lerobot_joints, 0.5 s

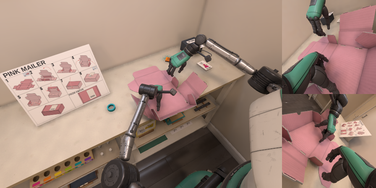R joints 82 45 -51 71 95 -79 -65, 650 -241 87, 19 -4 -98, 17 98 0, 39, tips 15 14 125, 23 67 125, 6 69 126, -10 40 66, -21 39 60. L joints 78 18 -65 83 65 -65 12, 582 -77 23, -13 -11 -99, -68 73 1, 70, tips 13 15 121, 14 -95 126, 6 -44 74, -10 -40 66, -21 -39 60. Torso joints 149. Base. Camera 225 261 678, 54 -33 -77, -57 -82 -5
{"right_j1.pos": 82.3, "right_j2.pos": 45.0, "right_j3.pos": -51.2, "right_j4.pos": 71.4, "right_j5.pos": 95.1, "right_j6.pos": -78.6, "right_j7.pos": -65.0, "right_grip.pos": 41, "right_thumb_x.pos": 15.1, "right_thumb_y.pos": 14.3, "right_thumb_z.pos": 124.8, "right_index_x.pos": 23.3, "right_index_y.pos": 67.4, "right_index_z.pos": 125.4, "right_middle_x.pos": 6.4, "right_middle_y.pos": 69.4, "right_middle_z.pos": 125.6, "right_ring_x.pos": -9.7, "right_ring_y.pos": 40.2, "right_ring_z.pos": 66.0, "right_little_x.pos": -21.3, "right_little_y.pos": 38.9, "right_little_z.pos": 59.6, "left_j1.pos": 78.3, "left_j2.pos": 18.0, "left_j3.pos": -64.5, "left_j4.pos": 83.0, "left_j5.pos": 64.8, "left_j6.pos": -64.5, "left_j7.pos": 12.5, "left_grip.pos": 73, "left_thumb_x.pos": 13.1, "left_thumb_y.pos": 15.2, "left_thumb_z.pos": 121.1, "left_index_x.pos": 13.9, "left_index_y.pos": -95.1, "left_index_z.pos": 125.9, "left_middle_x.pos": 6.0, "left_middle_y.pos": -43.8, "left_middle_z.pos": 74.0, "left_ring_x.pos": -9.7, "left_ring_y.pos": -40.2, "left_ring_z.pos": 66.2, "left_little_x.pos": -21.2, "left_little_y.pos": -39.0, "left_little_z.pos": 59.7, "t1.pos": 148.6, "forward.pos": 0.0, "left.pos": 0.0, "turn_left.pos": 0.0}

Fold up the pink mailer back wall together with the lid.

{"right_j1.pos": 81.8, "right_j2.pos": 45.3, "right_j3.pos": -51.0, "right_j4.pos": 71.7, "right_j5.pos": 95.2, "right_j6.pos": -78.1, "right_j7.pos": -65.2, "right_grip.pos": 25, "right_thumb_x.pos": 15.2, "right_thumb_y.pos": 27.5, "right_thumb_z.pos": 124.6, "right_index_x.pos": 23.8, "right_index_y.pos": 65.3, "right_index_z.pos": 125.3, "right_middle_x.pos": 6.4, "right_middle_y.pos": 64.3, "right_middle_z.pos": 124.6, "right_ring_x.pos": -10.7, "right_ring_y.pos": 40.2, "right_ring_z.pos": 66.0, "right_little_x.pos": -20.3, "right_little_y.pos": 38.9, "right_little_z.pos": 59.5, "left_j1.pos": 78.8, "left_j2.pos": 17.6, "left_j3.pos": -64.5, "left_j4.pos": 82.7, "left_j5.pos": 64.9, "left_j6.pos": -65.5, "left_j7.pos": 12.8, "left_grip.pos": 75, "left_thumb_x.pos": 15.0, "left_thumb_y.pos": 12.9, "left_thumb_z.pos": 122.6, "left_index_x.pos": 14.6, "left_index_y.pos": -104.7, "left_index_z.pos": 123.6, "left_middle_x.pos": 6.0, "left_middle_y.pos": -43.7, "left_middle_z.pos": 74.4, "left_ring_x.pos": -9.7, "left_ring_y.pos": -40.2, "left_ring_z.pos": 65.4, "left_little_x.pos": -20.9, "left_little_y.pos": -39.3, "left_little_z.pos": 59.6, "t1.pos": 149.2, "forward.pos": -0.4, "left.pos": 0.1, "turn_left.pos": 0.0}
